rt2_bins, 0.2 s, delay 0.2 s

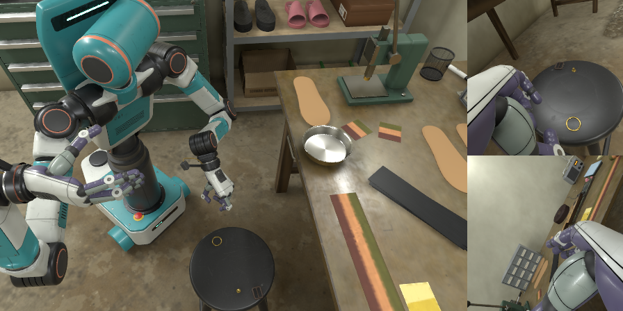R 482 -222 1123, 10 99 9, 98 -8 -19, 93, tips 15 -10 122, 21 103 119, 4 105 123, -13 105 119, -28 101 98. L 450 24 591, 2 -36 -93, -100 -4 0, 20, tips 16 -21 105, 17 -75 105, 7 -36 87, -9 -31 79, -18 -32 71. Camera 854 -356 1536, -41 48 -77, 77 64 0

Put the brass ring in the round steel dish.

0 128 128 128 128 128 128 0 128 128 128 128 128 128 128 128 128 128 128 128 128 128 128 135 115 99 128 128 128 201 128 128 128 128 128 128 128 128 128 128 128 128 128 128 128
